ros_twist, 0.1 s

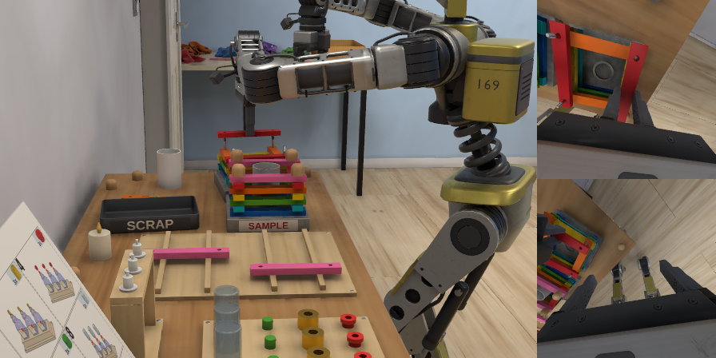R 402 -30 243, 0 0 -100, 0 -100 0, 110. L 490 126 130, 0 0 -100, 67 -74 0, 21. Base. Camera -416 1614 509, 48 -83 -28, -87 -50 1

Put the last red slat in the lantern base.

right_twist: {linear: {x: 0.000, y: 0.000, z: 0.000}, angular: {x: 0.00, y: 0.00, z: 0.00}}
right_gripper: {position: 0.110}
left_twist: {linear: {x: 0.003, y: 0.004, z: -0.040}, angular: {x: 0.00, y: 0.00, z: 0.00}}
left_gripper: {position: 0.000}
cmd_vel: {linear: {x: 0.000, y: 0.000}, angular: {z: 0.00}}
